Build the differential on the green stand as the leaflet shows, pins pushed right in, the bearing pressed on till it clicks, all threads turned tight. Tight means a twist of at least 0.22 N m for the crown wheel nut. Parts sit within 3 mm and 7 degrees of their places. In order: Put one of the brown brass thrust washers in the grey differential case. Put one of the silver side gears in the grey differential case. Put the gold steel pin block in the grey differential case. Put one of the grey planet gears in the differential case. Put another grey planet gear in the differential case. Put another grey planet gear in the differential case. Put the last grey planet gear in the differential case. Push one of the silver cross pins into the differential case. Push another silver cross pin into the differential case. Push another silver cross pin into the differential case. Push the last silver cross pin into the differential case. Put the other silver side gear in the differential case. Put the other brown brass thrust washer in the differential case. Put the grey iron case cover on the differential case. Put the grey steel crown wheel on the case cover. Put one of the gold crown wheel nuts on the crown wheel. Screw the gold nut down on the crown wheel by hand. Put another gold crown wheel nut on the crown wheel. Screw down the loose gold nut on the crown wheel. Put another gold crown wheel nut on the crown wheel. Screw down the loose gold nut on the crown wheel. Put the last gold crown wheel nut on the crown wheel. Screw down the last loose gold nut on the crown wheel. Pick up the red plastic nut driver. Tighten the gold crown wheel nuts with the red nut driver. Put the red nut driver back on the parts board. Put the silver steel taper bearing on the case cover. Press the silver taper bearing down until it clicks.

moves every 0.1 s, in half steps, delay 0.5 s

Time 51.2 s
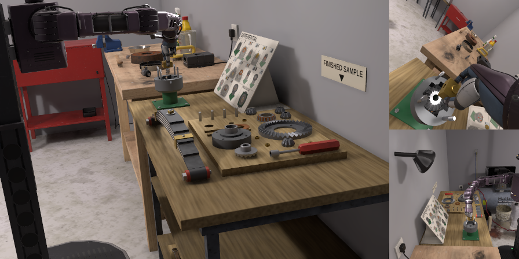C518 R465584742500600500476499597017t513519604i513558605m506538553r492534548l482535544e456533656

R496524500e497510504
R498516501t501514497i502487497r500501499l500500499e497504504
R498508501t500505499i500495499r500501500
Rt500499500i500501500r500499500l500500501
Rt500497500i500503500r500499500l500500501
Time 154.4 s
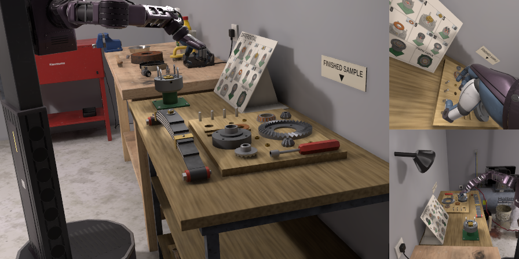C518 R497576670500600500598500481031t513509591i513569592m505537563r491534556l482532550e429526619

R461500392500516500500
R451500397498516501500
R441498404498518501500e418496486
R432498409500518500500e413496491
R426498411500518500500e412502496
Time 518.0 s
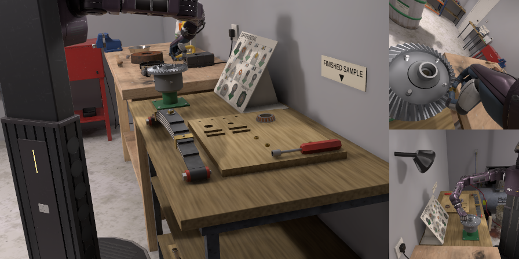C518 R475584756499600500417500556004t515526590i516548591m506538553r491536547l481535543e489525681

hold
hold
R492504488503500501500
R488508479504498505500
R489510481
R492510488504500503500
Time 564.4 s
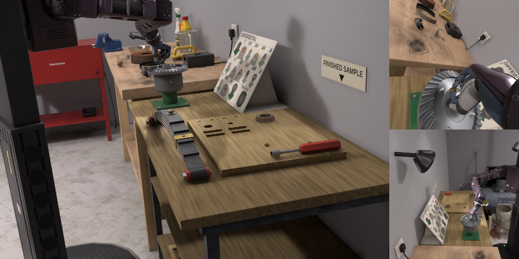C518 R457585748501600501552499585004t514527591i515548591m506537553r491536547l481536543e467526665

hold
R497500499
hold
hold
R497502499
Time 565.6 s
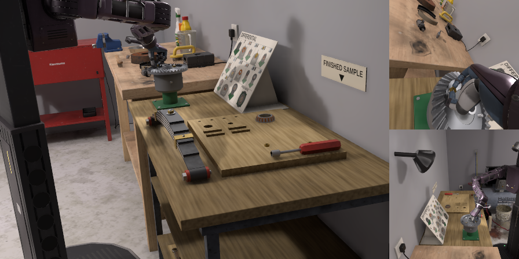C518 R455588749503600504553495585004t514527591i515548591m506537553r491536547l481536543e466529666

R497504499
hold
R497502499
R497502499
hold
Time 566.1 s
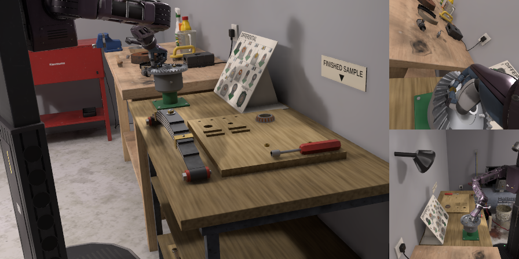C518 R455589749503600503553496585004t514527590i515548591m506537553r491536547l481536543e466530666

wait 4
Rt500502499i500497499
Rt500500501i500499500
Rt500498500i500502500
Rt500495501i500504500
Rt500494501i499505500
Rt500495500
hold
Rt501497499
R496490500
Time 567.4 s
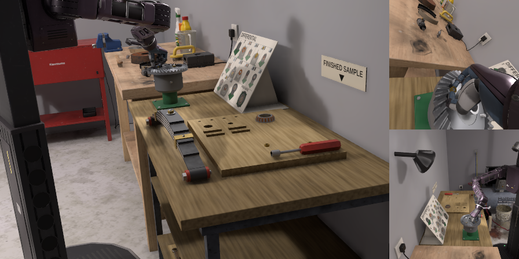C518 R455589749503600503553496585006t514526591i515551591m506537553r491536547l481536543e466530666

R494476501
R496464500
R498462501t501501501i500501500m500499502r500500501l500500501
R498472501t500502501i500502500m500500505r500498505l501498503e506476499
R498486501m500500505r500499504l501497504
Rm500500505r500499506l500499503
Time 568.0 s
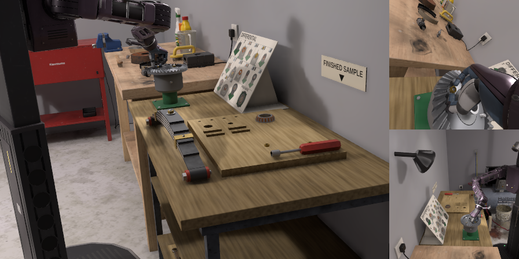C518 R455589749503600503553496585012t513522590i515554591m506537553r491536547l481536543e466530665

Rm500500505r500499504l500500502
Rr500499504l500500501
Rt503502500i499503502m500500504r500500502
Rt521513502i499515507m499500514r500499506l501499502
Rt537528495i501543504m498525539r499507530l500499513
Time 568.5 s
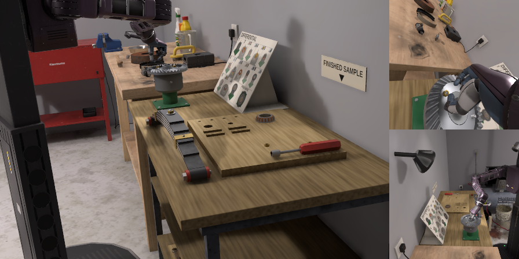C518 R455582749503600503553496585012t514522591i515556591m506537557r491535551l482533546e467525666

Rt538542484i506553495m498569537r495543546l495516536
Rt521549473i506547483m499586514r494580528l486552535
Rt498544472i507525484m500568490r495582500l484570512
Rt490527482i505510491r497553481l486554494
R497498499t492511493i502500501m500507494
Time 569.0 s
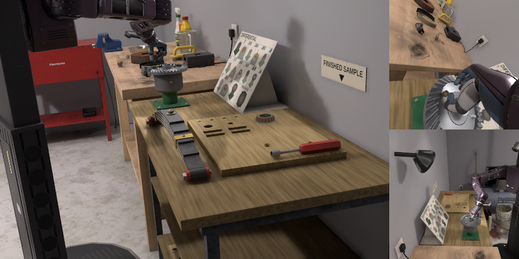C518 R455582749503600503553496585011t519524592i514560594m505536565r492534556l482533547e467525666

Rt496496504i496483515m500483510r500500499l498503497
Rt495482510i492456524m500443513r502459517l502482509
Rt486469511i493432519m501419486r505422502l510449506
Rt476461502i497437508m502432463r506421471l515438484
Rt476468496i501461499m502466460r505451459l513452468
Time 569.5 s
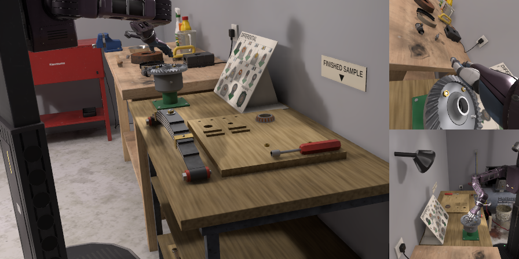C518 R455582749503600503553496585023t550585563i522619583m503623591r485619585l466598578e467525666

Rt482479495i501485497l509480470
Rt492490498i500498499m500499493
Rt497497499i500499500r500499495l501499495
R502500499506500499500t498497498i500497499r500500496l500500496
R510502497518500500500r500501496
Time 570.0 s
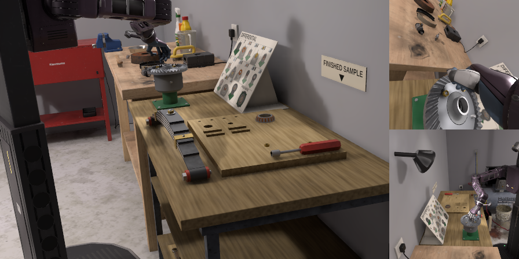C518 R455582749503600503553496585000t532554573i514550607m505539576r491539578l475541576e467525665

R515504495527500500500i500498499r500501498
R516506492528500502500
R510504493521500501500
R503502496
R498500501
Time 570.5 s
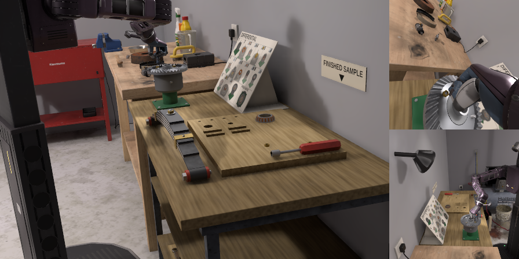C518 R455582749503600505553494585000t519539569i514543605m505537563r492533558l481532553e467526665

hold
hold
hold
hold
hold
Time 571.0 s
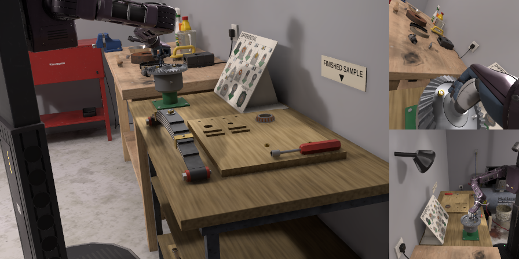C518 R458583748502597523553479582000t517537567i514541604m505537563r492534556l481532551e470532656

hold
R489502510
R481504516502502499500
R478504519
R481504516
R491514509
R499522498
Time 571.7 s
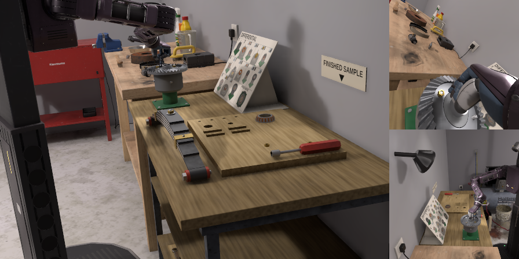C518 R458583749502597523553480582000t517537567i514541604m505537563r492534556l481532551e470532657

R506516490
R510506484
R506500480e511492481
R498500477i500503501
R488498479i500498500
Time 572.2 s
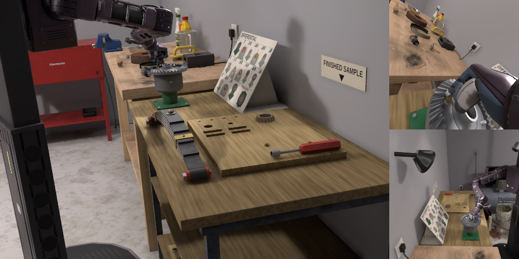C518 R455586752502597523553479582000t517537567i514541604m505537563r492534556l481532551e467535660

R479498488
R475498499i501495499
R472498507i501492498
R471490509i502491497
R472482511i502489497
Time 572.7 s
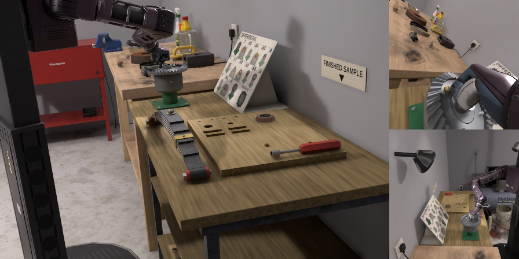C518 R456587747503597524554479582000t517537567i514545606m505537563r492534556l481532551e469535656

R482480527i502487496
R494486538
R510506526i502488496
R514520506i500499500
R514520489i499504501
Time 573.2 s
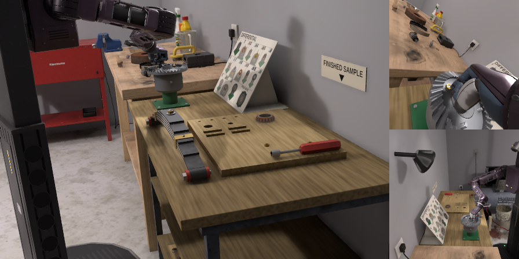C518 R455586746503597523555479581000t517537567i513550607m505537563r492534556l481532551e469535657

R515518480t500501500i499506502
R507504479e511494481
R498500477i500502501
R486498480i500502501
R478498486
